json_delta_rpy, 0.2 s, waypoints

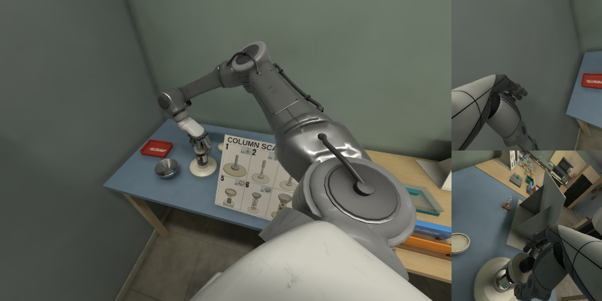R 582 -285 142, 0 1 -100, -95 -30 0, 64, tips 12 11 134, 26 92 136, 7 90 136, -11 44 71. L 643 206 473, 0 0 -100, -100 0 0, 104, tips 9 10 133, 25 -112 135, 6 -113 135, -11 -113 131. Base. Head -39 44. Camera 121 -52 612, 55 -46 -70, -64 -77 0

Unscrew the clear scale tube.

{"right": {"position": {"x": 0.1, "y": 0.0, "z": -4.0}, "rotation": {"roll": 0.0, "pitch": -0.2, "yaw": 0.0}, "grip": 0.53, "thumb": {"thumb_x": 1.0, "thumb_y": 5.0, "thumb_z": 1.0}, "index": {"index_x": 0.0, "index_y": -4.0, "index_z": 0.0}, "middle": {"middle_x": 0.0, "middle_y": -5.0, "middle_z": 0.0}, "ring": {"ring_x": 0.0, "ring_y": 0.0, "ring_z": 0.1}}, "left": {"position": {"x": -0.3, "y": 0.4, "z": 0.0}, "rotation": {"roll": 0.0, "pitch": -0.1, "yaw": 0.0}}}
